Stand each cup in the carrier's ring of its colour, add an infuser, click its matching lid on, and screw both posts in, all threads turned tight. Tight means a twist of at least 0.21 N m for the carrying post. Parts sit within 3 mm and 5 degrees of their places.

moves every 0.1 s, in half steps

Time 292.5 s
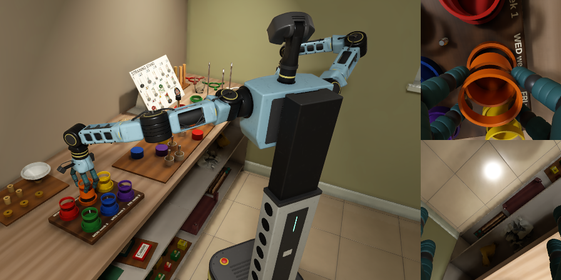C531 R598664644500600500409500458112t519434631i519566631m481566631r481434631e665589611 L389708498501600500423501564037t519526631i519473631m481474631r481526631e461632483

hold
Lt500490498i500517496m500516496r500485496
Lt500492498i500514496m500513496r500488497
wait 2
Re499510498 L502504501i500514497e500512500
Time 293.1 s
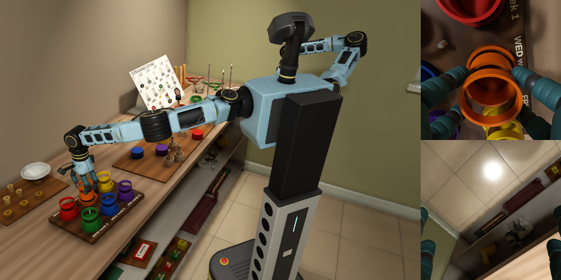C531 R598664644500600500409500458112t519434631i519566631m481566631r481434631e665589611 L388710498500600500423500564037t519526631i519473631m481474631r481526631e460632483

L503512503
L503520503
L502524501
L502524499
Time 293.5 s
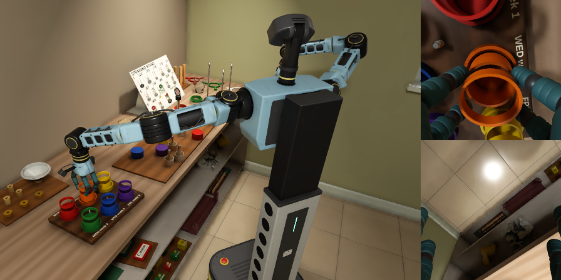C531 R598663644500600500409500458112t519434631i519566631m481566631r481434631e665590611 L389713498500600500423500564037t519526631i519473631m481474631r481526631e460634484

L502520499
hold
L504504499
Li500515496m500514496r500486496
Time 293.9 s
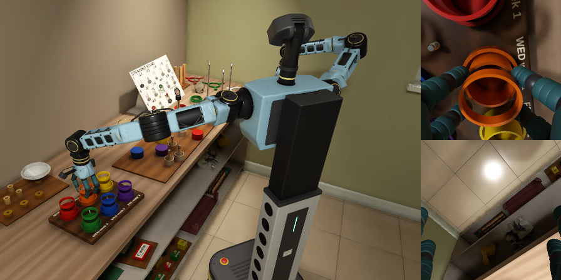C531 R599664644500600500409500458112t519434631i519566631m481566631r481434631e665590611 L388715499500600500423500564037t519526631i519473631m481474631r481526631e459634485

Lt499490498i500517496m500516496r500484496
Lt499489497i500519494m500518495r500482495
Lt500488497i500520494m500519494r500481494
Lt500491498i500515496m500514496r500486496
L502498499t500497499i500505499m500505499r500495499
L502494499t500501500i500499500m500499500r500501500
L504482499t500503500i500497500m500497500r500503500
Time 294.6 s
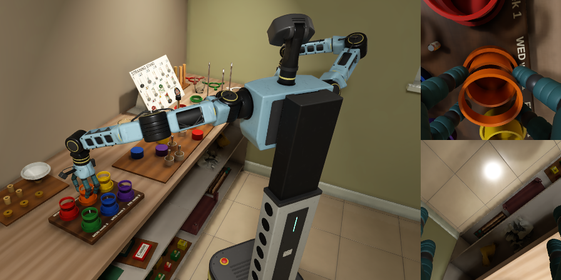C531 R598664644500600500409500458112t519434631i519566631m481566631r481434631e665590611 L388715499500600500423500564040t519527631i519472631m481472631r481527631e459634485

L506464500t500505500i500495500m500495500r500505500
L515432510t499509500i500491500m500491500r500509500
L527406522i500493500m500493500
L550402546499500502500t500504500i500496500r500505500
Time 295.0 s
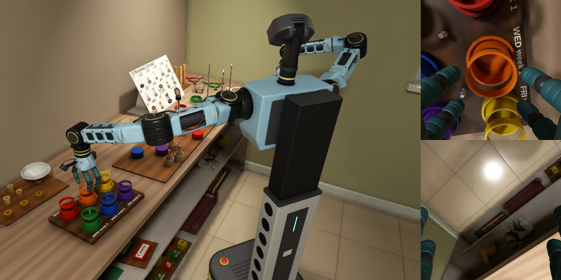C531 R598664644500600500409500458112t519434631i519566631m481566631r481434631e665590611 L390708500500600500423500564055t519535631i519465631m481465631r481534631e462634481

L572416567497500503500i500499500
L592444587495500504500
L604468598495500504500
L610486605e516500481
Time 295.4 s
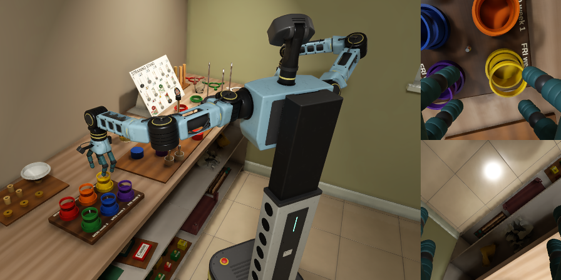C531 R599664644500600500409500458112t519434631i519566631m481566631r481434631e665590611 L404697514497600497423500564056t519536631i519464631m481464631r481536631e468633473

L615494608496500501500e509500489
L615498609498500501500e500502500
L615498609499500502500e491498511
L615500609499500502500e481494522
